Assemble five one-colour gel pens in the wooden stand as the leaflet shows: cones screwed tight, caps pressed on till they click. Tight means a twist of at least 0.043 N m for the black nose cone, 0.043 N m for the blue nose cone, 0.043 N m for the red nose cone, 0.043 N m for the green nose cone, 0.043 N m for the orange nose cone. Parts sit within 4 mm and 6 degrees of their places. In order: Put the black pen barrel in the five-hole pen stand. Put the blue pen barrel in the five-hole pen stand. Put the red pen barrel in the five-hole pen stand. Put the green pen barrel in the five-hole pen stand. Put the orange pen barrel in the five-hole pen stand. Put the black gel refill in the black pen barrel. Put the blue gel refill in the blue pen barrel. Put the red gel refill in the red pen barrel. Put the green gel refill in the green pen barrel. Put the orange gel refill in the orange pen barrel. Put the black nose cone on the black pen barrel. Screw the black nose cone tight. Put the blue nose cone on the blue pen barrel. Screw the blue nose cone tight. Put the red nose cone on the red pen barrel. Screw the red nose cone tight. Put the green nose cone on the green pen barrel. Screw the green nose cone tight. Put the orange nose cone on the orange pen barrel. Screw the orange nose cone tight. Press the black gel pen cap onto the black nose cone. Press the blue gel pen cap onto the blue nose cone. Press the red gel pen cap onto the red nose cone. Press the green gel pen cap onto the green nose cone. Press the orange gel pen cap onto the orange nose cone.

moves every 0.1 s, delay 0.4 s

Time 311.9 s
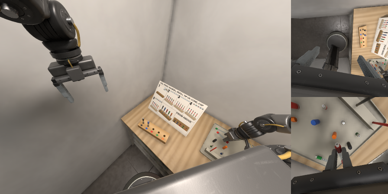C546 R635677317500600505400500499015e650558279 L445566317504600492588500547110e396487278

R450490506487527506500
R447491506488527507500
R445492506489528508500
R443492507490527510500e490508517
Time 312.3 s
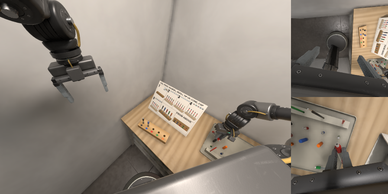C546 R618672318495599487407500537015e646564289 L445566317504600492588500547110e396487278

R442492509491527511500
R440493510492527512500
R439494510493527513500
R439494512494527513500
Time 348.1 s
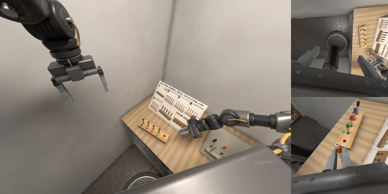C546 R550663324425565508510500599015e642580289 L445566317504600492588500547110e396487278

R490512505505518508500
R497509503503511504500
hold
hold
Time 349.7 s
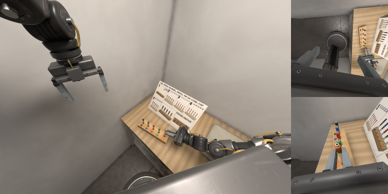C546 R534671329425542551556500583015e634603282 L445566317504600492588500547110e396487278

R499506500
R500505500
R500505500
R500506500
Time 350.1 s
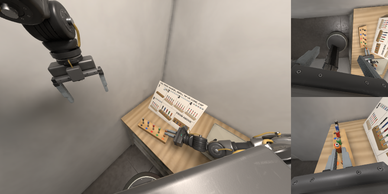C546 R533672329425542551556500583015e634604282 L445566317504600492588500547110e396487279

R500506500
R500505500
R500505500
R500506500
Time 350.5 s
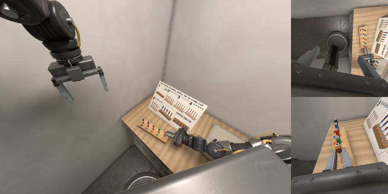C546 R534675329425542551556500583015e633606282 L445566317504600492588500547110e396487278

R500506500
R500505500
R500503500
hold
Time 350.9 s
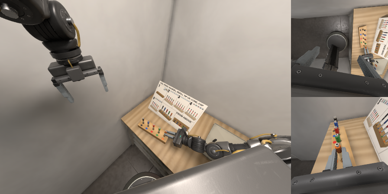C546 R534677329425542551556500583015e632607282 L445566317504600492588500547110e396487278

hold
R499501500500500500514
hold
hold
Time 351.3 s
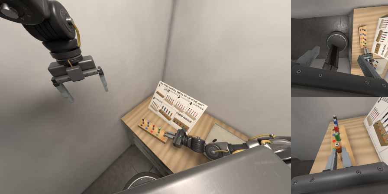C546 R534678329425542551556500583015e632608282 L445566317504600492588500547110e396487279

hold
hold
hold
hold
R509495494
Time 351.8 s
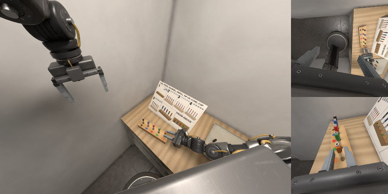C546 R533679329425542551556500583029e631608281 L445566317504600492588500547110e396487278

R517490488500499499500
R520489485499490497500
R517490485497480495500
R516490487497474493500
R516491487497472491500
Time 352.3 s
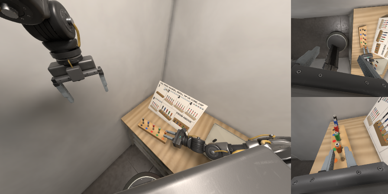C546 R534678328425542551556500583029e632607281 L445566317504600492588500547110e396487278

R518490488497470491500
R520490488498470490503
R521489487499470490500
R523489487500470490500
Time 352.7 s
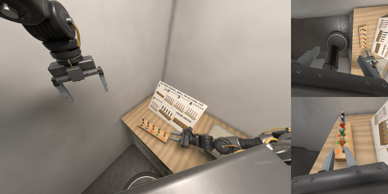C546 R542673322418549528532499595029e640591286 L445566317504600492588500547110e396487278

R524489488501471490496
R526488489502471489495
R528488489504470489500
R530488489505470490500
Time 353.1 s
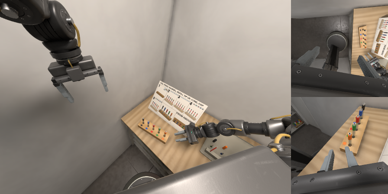C546 R549670317420560498496499600032e641583291 L445566317504600492588500547110e396487278

R531488488506470490500
R532487488506471490500
R534487488508471491500
R536488488509471492503
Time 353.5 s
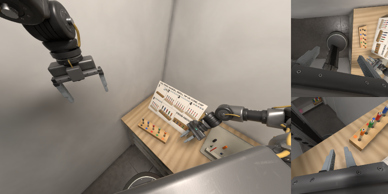C546 R561665312438572468453499588027e639577297 L445566317504600492588500547110e396487278

R537489488509471493500
R538489488510471493495
R538489488511471494500
R539490488512471495500
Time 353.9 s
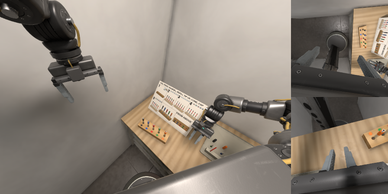C546 R575659307463582457423499563027e639573300 L445566317504600492588500547110e396487278

R539491488512471497500
R539493487512472498500
R539495486512472500500
R539497486512472501500
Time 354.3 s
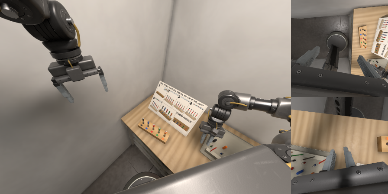C546 R588656303485590459406499533025e641569298 L445566317504600492588500547110e396487278

R537500486512472502500
R534504486512473503500e513469453
R531510487511473505500
R527516489511473506500
